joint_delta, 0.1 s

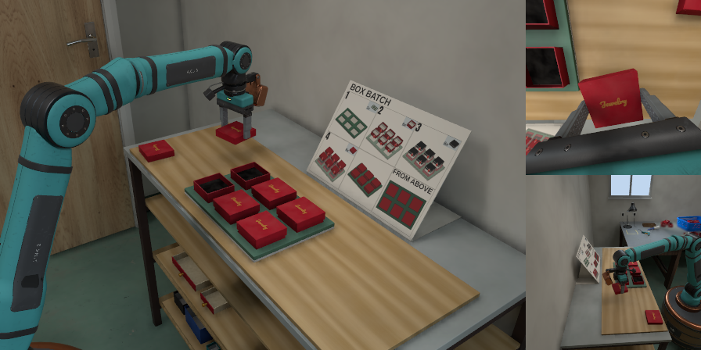R joints -31 21 74 0 84 5, 755 425 117, 0 1 -100, -44 90 1, 87. Camera 348 -932 780, 30 81 -50, 94 -34 0

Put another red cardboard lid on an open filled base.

R540461557495483515499
